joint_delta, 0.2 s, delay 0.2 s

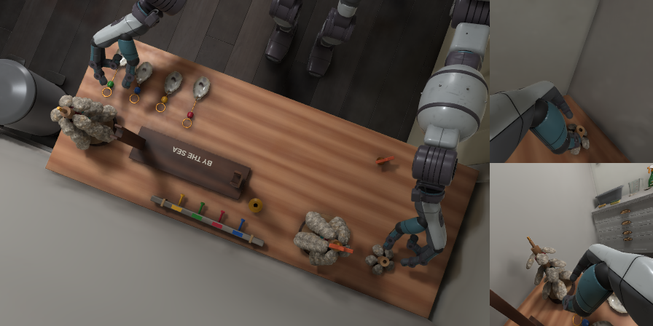R joints -1 28 0 127 -19 -64 119, 579 -399 114, 78 17 -60, 21 -98 0, 20, tips 21 30 153, 22 87 154, 9 54 92. L joints 17 21 3 105 -5 -52 93, 725 418 65, 70 -29 -65, -38 -92 0, 21, tips 21 -29 153, 22 -86 155, 8 -54 93. Torso joints 524. Base. Camera 730 10 1166, -7 -3 -100, -36 93 0

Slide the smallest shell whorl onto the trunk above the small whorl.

R500500500499500500500501t500500500i500500500m499501500 L509493495484493508501501t500500500i500499500m500500500 B500500500
